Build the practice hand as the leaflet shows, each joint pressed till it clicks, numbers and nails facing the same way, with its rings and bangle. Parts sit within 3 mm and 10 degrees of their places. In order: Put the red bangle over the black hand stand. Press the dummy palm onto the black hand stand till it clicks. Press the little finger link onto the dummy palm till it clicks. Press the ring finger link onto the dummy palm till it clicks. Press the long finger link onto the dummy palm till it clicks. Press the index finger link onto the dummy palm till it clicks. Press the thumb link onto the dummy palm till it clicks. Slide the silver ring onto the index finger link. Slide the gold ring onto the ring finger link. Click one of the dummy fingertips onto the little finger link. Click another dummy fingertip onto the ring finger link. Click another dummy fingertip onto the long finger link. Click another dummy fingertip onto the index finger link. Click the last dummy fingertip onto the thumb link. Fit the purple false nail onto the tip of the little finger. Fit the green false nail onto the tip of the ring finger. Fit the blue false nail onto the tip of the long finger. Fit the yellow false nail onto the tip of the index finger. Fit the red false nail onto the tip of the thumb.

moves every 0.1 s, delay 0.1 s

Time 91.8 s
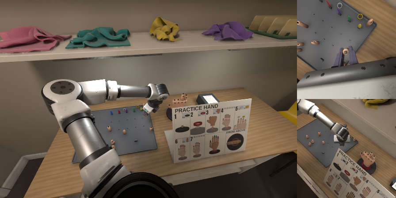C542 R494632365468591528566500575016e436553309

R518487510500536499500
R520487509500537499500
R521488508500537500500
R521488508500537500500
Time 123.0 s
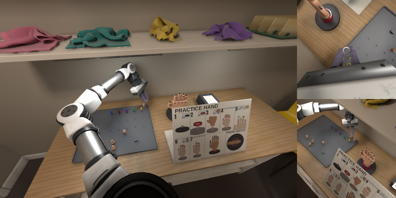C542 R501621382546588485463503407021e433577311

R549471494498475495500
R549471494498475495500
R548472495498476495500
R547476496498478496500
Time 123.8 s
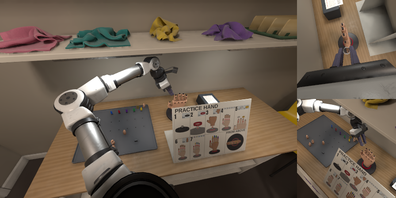C542 R537605379555583506511500401021e437566314

R514502501
R505500500
hold
hold
hold
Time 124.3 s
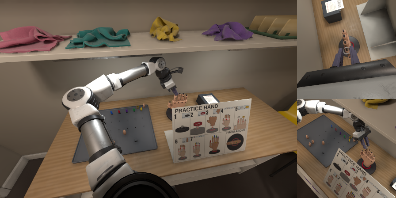C542 R542605380555583506511500401021e442565318

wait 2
R500501500
R500504500
R501506500
R501506501
R501505500
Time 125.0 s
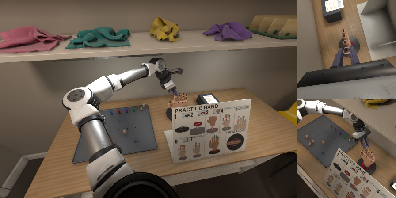C542 R543607380555583506511500401021e442566318

R500505500
R500504500
R501503500
R502502500500500503500
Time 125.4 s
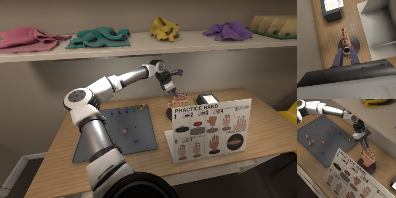C542 R543609380555583506511500401021e442567318

R502502500499500506500
R501502501499500509500
R501503501499500511500
R501504500499500512500
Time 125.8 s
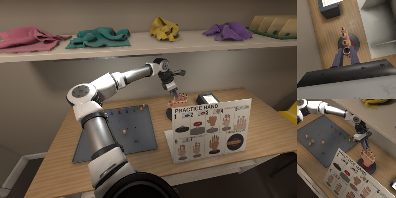C542 R543610380545589505511500401021e447562320

R501505500499500510500
R500505500499500507500
R500506500
R501506500
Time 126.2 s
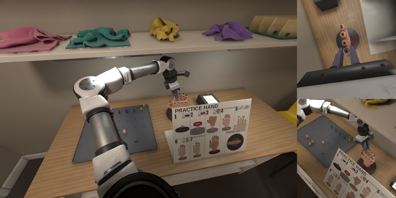C542 R543612380535594504511500401021e451558322

R501506500
R500506500
R500506500
R500506500
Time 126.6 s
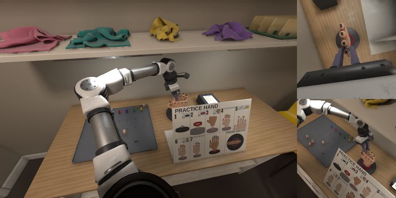C542 R543614380535594504511500401021e451559323

R500506500
R500507500
R501506500
R501506500
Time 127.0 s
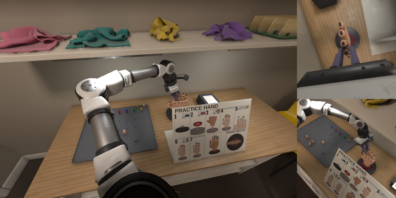C542 R543617380535594504511500401021e451560323

R500506500
R500506500
R500506500
R500504500
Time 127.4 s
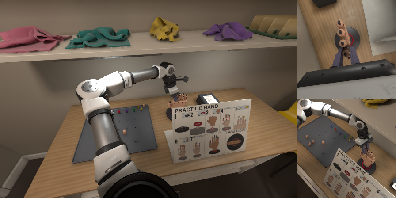C542 R543619380535594504511500401021e451561323

hold
hold
R501501500500500500513
hold
hold
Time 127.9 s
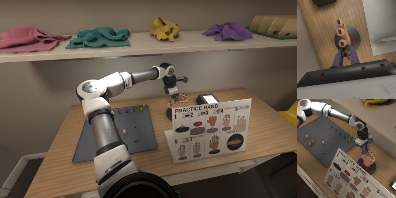C542 R543620380535594504511500401021e451562323

R500500500
R497499500500499500500
R488493499500495500500
R476488499500490500500
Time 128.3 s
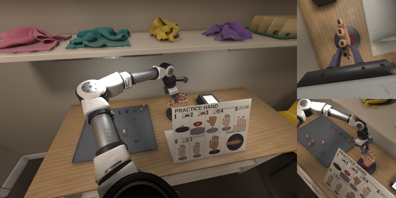C542 R542619380535594505514500401034e449561322

R463492499500479500500
R455501501500469500500
R453512506500464500500
R455520511500463500500
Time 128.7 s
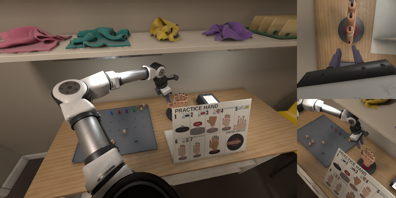C542 R527618381531594516545500411034e441556314

R457525515500463499500
R457527516500463500500
R456528517500463500500e493505495
R457528516500463500500e494509498
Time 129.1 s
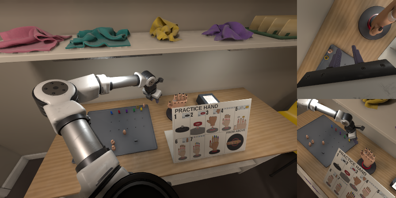C542 R508629387519593530585500447034e435552308

R456528516500463500500e498507501
R457527515500464500500e501505503
R461526513500471500500
R465524512500479500500
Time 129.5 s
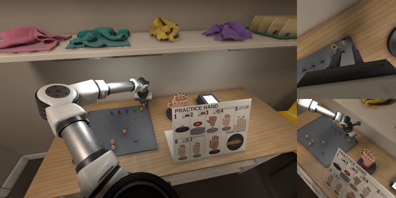C542 R490641394501593536600500497034e434555308

R472520510500489501500
R479515508
R488509504
hold
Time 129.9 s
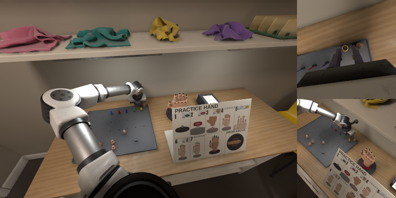C542 R479648398496593535599500511034e432560308

R500500500
hold
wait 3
R499508501
R498515503
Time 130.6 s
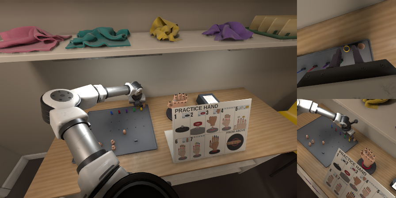C542 R479648398496593535599500511034e432560308

R499517502
R500513501
R500507501
hold
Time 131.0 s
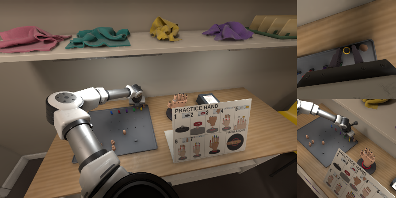C542 R478655398496593535599500511034e433564310

hold
R500502500500500499466
hold
hold
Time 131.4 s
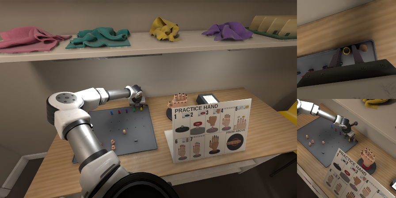C542 R478655399496593536599500511033e433564310

R502502501500500500500
hold
hold
R500502500
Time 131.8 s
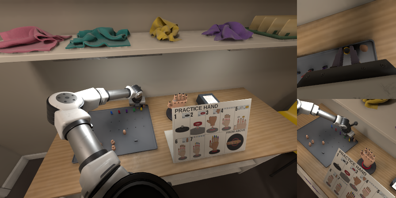C542 R478655399495593536599501511021e433564310

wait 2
R500496500
R500492500
R499492501
R501494500500501500500
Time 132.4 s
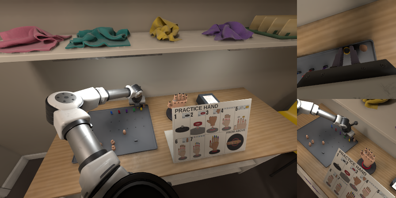C542 R478653398496593536599500511021e433563309

R508487498501507500500
R516477495502514500500
R527469491504524499500
R535465489504532498500
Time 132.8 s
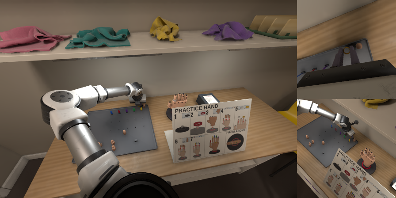C542 R483646397501593538600500497021e431559306

R537462488504537497500
R536460488504537496500
R535459487504537495500
R535459487504537495500
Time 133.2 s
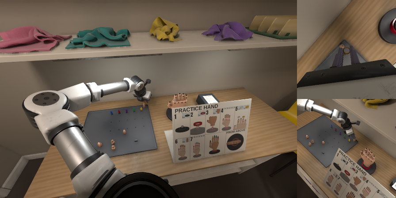C542 R496632393522590537588498453021e428558302

R535459486504537495500
R535459486504538495500
R535461485504538495500
R536464485504535496500
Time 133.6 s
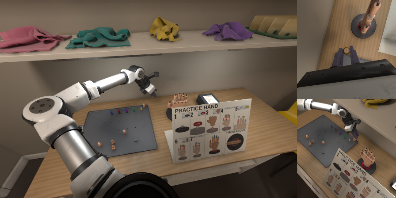C542 R513612386548585521544498410021e428565304

R539473486503526497500
R542482488501517498500
R544491489
R545497490
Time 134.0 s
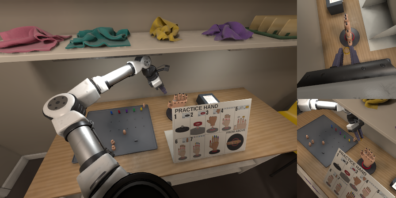C542 R529602380556583506512499401021e436565313

R545501491
R544503492
R537506495
R528509501
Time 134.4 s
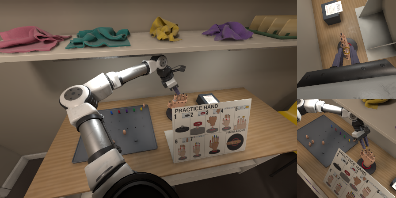C542 R548602376556583506512499401021e445563319

R517506512
R508503518
R502501514
hold
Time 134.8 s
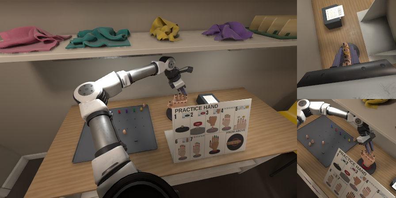C542 R555605381556583506512499401021e450564323

hold
hold
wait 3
R500501500
R500503500
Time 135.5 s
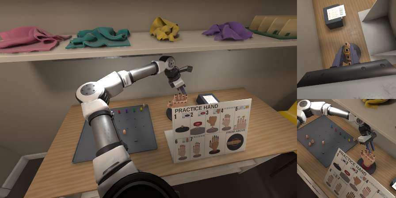C542 R555605382556583506512500401021e450564323

R500505500500501500500
R500506500
R500505501
R500504500
